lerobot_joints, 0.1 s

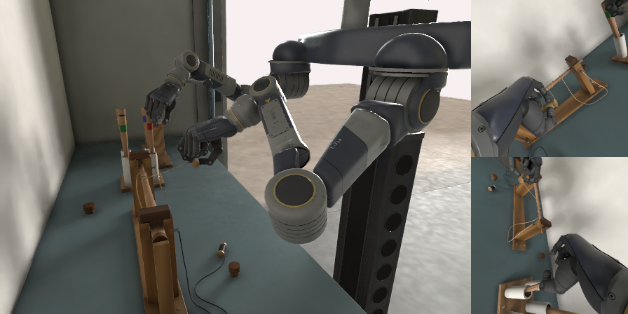R joints 83 75 -65 102 98 -73 -46, 470 -327 224, 32 -5 -95, 54 83 14, 22, tips 17 21 106, 17 73 108, 6 43 74, -10 40 66, -21 39 60. L joints 10 64 -74 120 16 -104 72, 431 -34 190, 29 -9 -95, -94 16 -30, 2, tips 18 -34 106, 20 -57 108, 7 -46 62, -10 -42 56, -22 -42 50. Torso joints 535. Base. Camera 584 643 449, -34 -88 -33, -93 36 0
{"right_j1.pos": 82.6, "right_j2.pos": 74.5, "right_j3.pos": -64.5, "right_j4.pos": 101.9, "right_j5.pos": 97.9, "right_j6.pos": -73.4, "right_j7.pos": -46.3, "right_grip.pos": 23, "right_thumb_x.pos": 16.7, "right_thumb_y.pos": 21.2, "right_thumb_z.pos": 106.3, "right_index_x.pos": 16.9, "right_index_y.pos": 72.9, "right_index_z.pos": 108.1, "right_middle_x.pos": 6.1, "right_middle_y.pos": 43.1, "right_middle_z.pos": 73.7, "right_ring_x.pos": -10.1, "right_ring_y.pos": 40.1, "right_ring_z.pos": 65.9, "right_little_x.pos": -21.2, "right_little_y.pos": 39.0, "right_little_z.pos": 59.6, "left_j1.pos": 10.3, "left_j2.pos": 63.8, "left_j3.pos": -74.3, "left_j4.pos": 119.8, "left_j5.pos": 15.5, "left_j6.pos": -104.5, "left_j7.pos": 71.6, "left_grip.pos": 2, "left_thumb_x.pos": 17.7, "left_thumb_y.pos": -34.0, "left_thumb_z.pos": 106.1, "left_index_x.pos": 19.8, "left_index_y.pos": -56.9, "left_index_z.pos": 108.1, "left_middle_x.pos": 6.7, "left_middle_y.pos": -45.6, "left_middle_z.pos": 62.5, "left_ring_x.pos": -10.1, "left_ring_y.pos": -42.2, "left_ring_z.pos": 56.1, "left_little_x.pos": -22.0, "left_little_y.pos": -41.6, "left_little_z.pos": 50.5, "t1.pos": 535.4, "forward.pos": 0.0, "left.pos": 0.0, "turn_left.pos": 0.0}

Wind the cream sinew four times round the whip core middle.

{"right_j1.pos": 82.7, "right_j2.pos": 74.4, "right_j3.pos": -64.6, "right_j4.pos": 102.0, "right_j5.pos": 97.8, "right_j6.pos": -73.4, "right_j7.pos": -46.3, "right_grip.pos": 23, "right_thumb_x.pos": 16.4, "right_thumb_y.pos": 20.4, "right_thumb_z.pos": 105.7, "right_index_x.pos": 16.9, "right_index_y.pos": 72.9, "right_index_z.pos": 108.2, "right_middle_x.pos": 6.1, "right_middle_y.pos": 43.7, "right_middle_z.pos": 73.1, "right_ring_x.pos": -10.2, "right_ring_y.pos": 40.0, "right_ring_z.pos": 65.9, "right_little_x.pos": -21.6, "right_little_y.pos": 38.9, "right_little_z.pos": 59.4, "left_j1.pos": 12.5, "left_j2.pos": 57.1, "left_j3.pos": -87.5, "left_j4.pos": 119.6, "left_j5.pos": 2.4, "left_j6.pos": -102.1, "left_j7.pos": 79.1, "left_grip.pos": 0, "left_thumb_x.pos": 18.8, "left_thumb_y.pos": -42.1, "left_thumb_z.pos": 101.9, "left_index_x.pos": 20.6, "left_index_y.pos": -47.9, "left_index_z.pos": 103.1, "left_middle_x.pos": 6.7, "left_middle_y.pos": -45.6, "left_middle_z.pos": 62.4, "left_ring_x.pos": -10.6, "left_ring_y.pos": -41.7, "left_ring_z.pos": 56.8, "left_little_x.pos": -21.6, "left_little_y.pos": -41.7, "left_little_z.pos": 50.3, "t1.pos": 536.3, "forward.pos": -0.1, "left.pos": 0.0, "turn_left.pos": 0.0}
